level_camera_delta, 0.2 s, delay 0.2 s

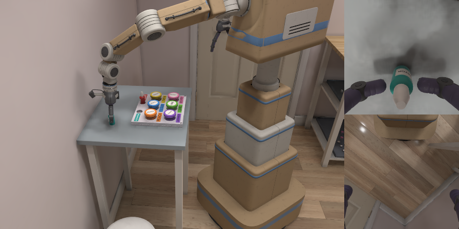R 269 621 1647, 1 100 -2, -84 0 -54, 126, tips 0 -74 146, 0 74 147. L -282 752 1132, -8 100 -2, -18 0 98, 36, tips 0 27 130, 0 -26 130. Base. Camera 1559, -1 54 84, 100 2 0

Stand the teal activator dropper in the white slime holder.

R500500500i500500500 L500503501500500500490t500494500i500505500 B500500500
